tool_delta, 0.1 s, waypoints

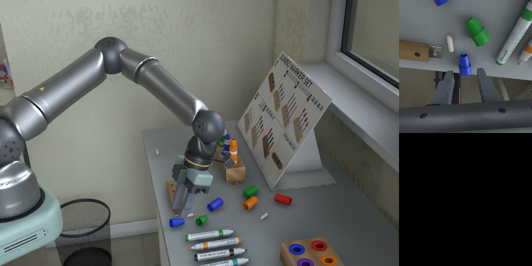R -65 712 982, -34 92 -18, 46 0 -89, 35. Base. Camera 763, -1 46 89, 100 2 0

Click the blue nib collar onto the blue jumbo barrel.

R502500504500500500500 B500500500
